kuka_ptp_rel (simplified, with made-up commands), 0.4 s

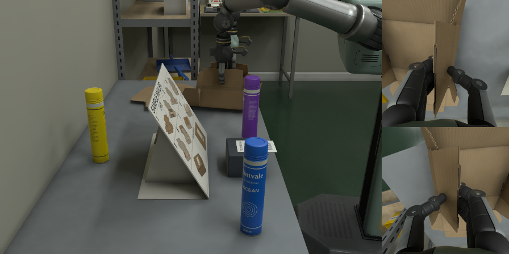R joints 115 20 -117 89 -71 24 69, 578 -106 127, 0 4 -100, 2 100 4, 0, tips 0 -7 140, 23 11 147, 0 11 147, -23 11 146. L joints 113 18 -114 86 -73 24 67, 580 87 127, -1 -5 -100, 2 100 -5, 0, tips 0 12 142, 23 -6 146, 0 -6 147, -23 -6 146. Torso joints 653. Base. Camera 378 1672 624, 19 -89 -40, -98 -20 -1

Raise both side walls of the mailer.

R: PTP_REL {A1 1.86, A2 5.87, A3 -1.80, A4 2.60, A5 -0.59, A6 -0.01, A7 -3.96}
R: GRIP(19.4)
R: SET_thumb({thumb_x 0.0, thumb_y -14.9, thumb_z 3.0})
R: SET_index({index_x 0.0, index_y 11.2, index_z 0.4})
R: SET_middle({middle_x 0.0, middle_y 12.3, middle_z 0.4})
R: SET_ring({ring_x 0.0, ring_y 10.4, ring_z 1.0})
L: PTP_REL {A1 4.25, A2 4.77, A3 -5.88, A4 3.38, A5 3.24, A6 2.06, A7 -2.38}
L: GRIP(20.4)
L: SET_thumb({thumb_x 0.0, thumb_y 14.5, thumb_z 1.5})
L: SET_index({index_x 0.0, index_y -14.0, index_z 0.3})
L: SET_middle({middle_x 0.0, middle_y -14.1, middle_z 0.2})
L: SET_ring({ring_x 0.0, ring_y -13.9, ring_z 0.2})
SET_torso({t1 -0.9})
